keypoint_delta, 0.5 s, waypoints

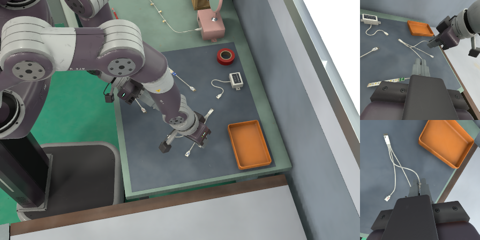R 77 1037 519, 36 93 6, 75 -25 -61, 10. L -50 993 621, 81 46 -36, -28 -22 -93, 3. Base. Camera 1086, 1 87 50, 100 -1 0

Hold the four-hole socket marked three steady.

R459508496562465530528481526 L500500500501501505499499496 B500500500
